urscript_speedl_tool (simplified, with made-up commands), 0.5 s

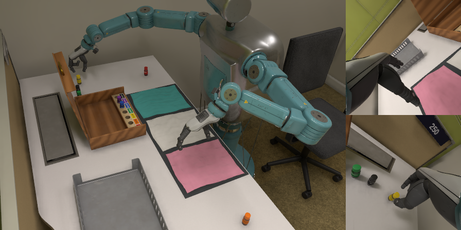R -453 863 1347, 0 100 -1, -98 0 -18, 21, tips 15 22 124, 15 73 126, 6 43 74. L 116 754 745, 0 100 0, 91 0 42, 96, tips 15 12 123, 21 -106 124, 4 -106 125. Base. Camera 955, 3 65 76, 100 -5 0

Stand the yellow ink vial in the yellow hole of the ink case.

right: speedl(in_tool([-0.010, 0.012, 0.031, 0.00, 0.00, 0.00]), a=5)
right: rq_move(198)
right: set_thumb([0.000, 0.000, 0.000])
right: set_index([0.000, 0.000, 0.000])
right: set_middle([0.000, 0.000, 0.000])
left: speedl(in_tool([0.000, 0.000, 0.000, 0.00, 0.00, 0.00]), a=5)
left: rq_move(0)
left: set_thumb([0.000, 0.000, 0.000])
left: set_index([0.000, 0.000, 0.000])
left: set_middle([0.000, 0.000, 0.000])
set_base([0.000, 0.000, 0.000])
